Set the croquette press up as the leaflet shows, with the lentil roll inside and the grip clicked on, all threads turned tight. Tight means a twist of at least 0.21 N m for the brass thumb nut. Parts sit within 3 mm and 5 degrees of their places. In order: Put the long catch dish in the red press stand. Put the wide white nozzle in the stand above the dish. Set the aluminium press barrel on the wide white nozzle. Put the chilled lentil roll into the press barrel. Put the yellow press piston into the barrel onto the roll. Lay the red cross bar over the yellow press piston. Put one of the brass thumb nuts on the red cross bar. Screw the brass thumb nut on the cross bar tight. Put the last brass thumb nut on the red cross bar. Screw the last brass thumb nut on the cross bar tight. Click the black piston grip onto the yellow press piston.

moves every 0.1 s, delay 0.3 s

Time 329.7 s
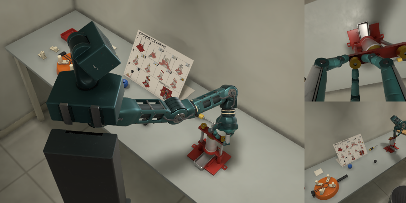C546 R577830502500600500498500600035t500474652i523513653m478513651e517769491

R504469510500495500500t500494500i506503500m494504501
R507466521500488500500t500494500
R504471535500483500500
R498480544500481500500
R488492546499480500500
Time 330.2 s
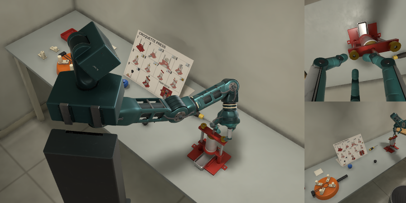C546 R578822503500600500495500600042t500470653i525515653m475514652e518767492

R478502542500480500500
R470510536500480500500
R465514531500481500500
R460518528500481500500
R457520526501480500500
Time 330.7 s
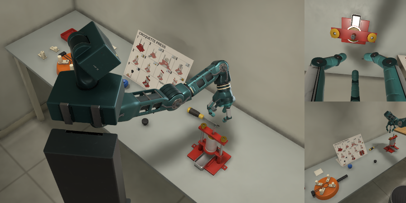C546 R573815527500600500458500591050t500467653i529516653m472516653e514762503

R455522524500480500500
R454524522500481500500
R453525521500481501500
R453525520500480501500
R453525519500481500500
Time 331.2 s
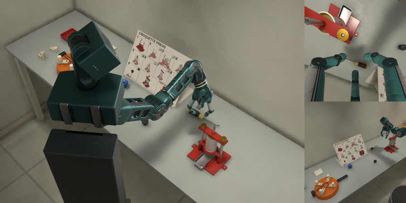C546 R551825541501600499429501570050t500467653i529517653m472516653e496781507

R453526518501482500500
R452526518501481501500
R452526518500481501500
R453526518500482500500
R453527518500482500500
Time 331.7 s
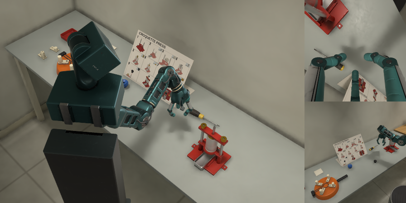C546 R526839551500600500409500541050t500467653i529517653m472516653e478794504

R454528518501482500500
R454529517501483501500
R457528515500484501500
R461526514500485500500
R470520511501489500500
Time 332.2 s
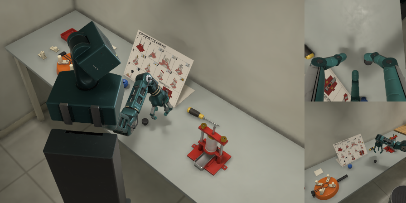C546 R501853561501600500400501508050t500467653i529517653m472516653e464801501

R480514507501493500500
R490507503
R497502501500499501500
hold
hold
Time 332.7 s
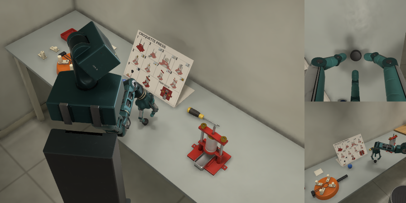C546 R485864567501600500401501487050t500467653i529517653m471516653e457803500

R501509500
R501517500
R500520499
R500518500
R500516500
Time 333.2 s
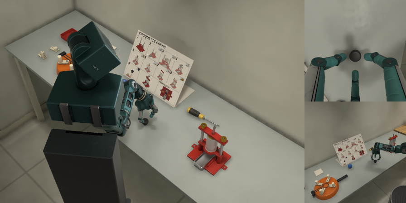C546 R485867567500600500401500487050t500467653i529517653m471516653e457802500

R500512500
R500507500
hold
hold
Rt500503500i497498500m503498500
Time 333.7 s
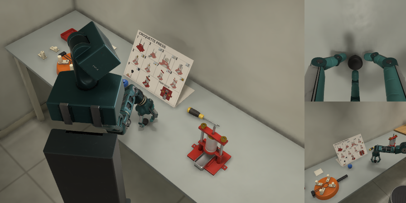C546 R485875567500600500401500487050t500467653i529517653m471516653e457801502

Rt500505500i495497500m505497500
Rt500505500
Rt500505500i495497500m505497500
Rt500505500i495497500m505497500
Rt500505500i495497500m505497500
Rt500503500i499500500m501499500
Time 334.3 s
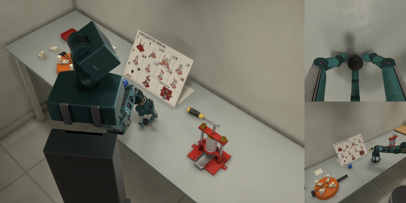C546 R485875567500600500401500487042t500470653i525515653m475515653e457801502

Rt500511495i486492493m514492493
Rt500522489i472484483m528484483
Rt500529483i464479473m536479473
Rt500528484m535480474
Ri465480474
Rt500527485
hold
R500500500
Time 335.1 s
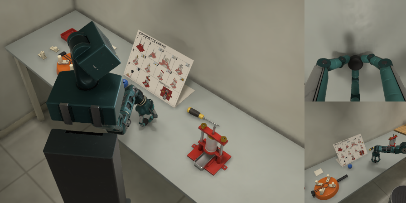C546 R485875567500600500401500487030t500477652i520512652m480511652e457801502

R500498500
R503490498
R507481495
R516472489500501500500
R525467483
R532466479500502500500
R535467477
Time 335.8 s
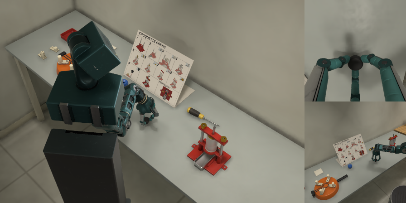C546 R487870566500600500401500487029t500477652i520512652m480511652e457802500

R537468476
R536469475499502500500
R536469475
R536468476500502499500
R537468476
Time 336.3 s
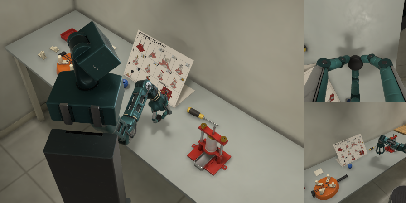C546 R503854555500600501401500490029t500477652i520512652m480511652e462806492

R536468476500501500500
R536469476499502500500
R536469476m535481475
R537469476
R537470475500501500500m535481475
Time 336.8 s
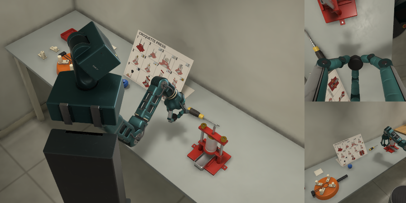C546 R522837542500600501400500493029t500477652i520512652m480511652e470805490

R538471474500502500500m535481475
R539472474m535481475
R540475474499501500500m535482475
R541479474499501500500i464480474m535482475
R540483475i464480474m535482475
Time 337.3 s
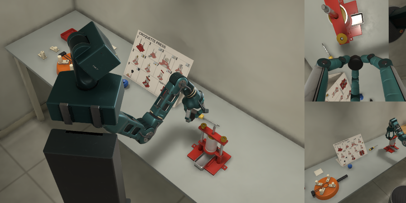C546 R544819527500600501400500496029t500477652i520512652m480511652e484800490

R536488477500501499500i464481474m535482475
R527493482i464481474m535482475
R517497488500501499500i464481474m535482475
R508499495i464481474m535482475
Ri464481474m535482475
